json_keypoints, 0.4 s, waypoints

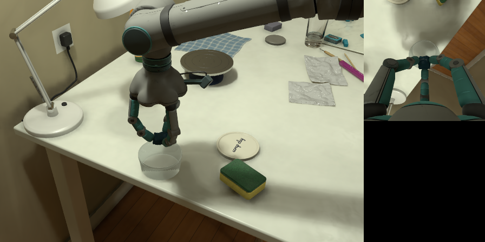R 747 133 106, -1 -1 -100, 0 100 -1, 31, tips 0 -25 179, 23 12 179, -21 14 180. Camera 364 723 660, 39 -70 -59, -87 -48 0
{"arm": {"points": [747.5, 134.1, 226.1, 746.8, 107.9, 106.2, 746.8, 159.0, 106.0], "thumb": [0.0, -25.2, 178.8], "index": [22.7, 12.0, 178.9], "middle": [-21.0, 13.7, 179.7]}}

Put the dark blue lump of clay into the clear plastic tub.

{"arm": {"points": [750.1, 136.9, 225.9, 750.1, 118.8, 105.9, 750.1, 154.8, 105.9], "thumb": [0.0, -15.9, 174.6], "index": [11.3, 5.9, 172.9], "middle": [-9.0, 5.4, 172.3]}}
